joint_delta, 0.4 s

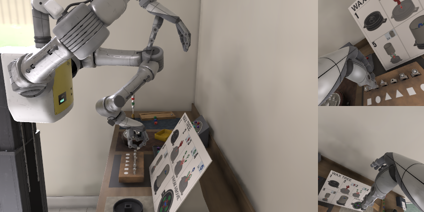R joints 105 64 -53 97 -94 101 -125, 557 -156 1357, 0 0 -100, 100 0 0, 104, tips 9 -10 133, 25 112 135, 7 113 135, -11 113 131. L joints 92 20 -99 122 -131 100 -37, 437 7 896, 11 1 -99, -95 -30 -11, 0, tips 18 -40 122, 19 -62 124, 7 -47 77, -11 -43 68. Torso joints 742. Base. Camera 584 -1157 1468, -5 95 -31, 100 6 2

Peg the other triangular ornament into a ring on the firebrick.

R500499500500500500500500t500500500 L495435503444493490490501t500499500i500501499m500500500r500500500 B500500500
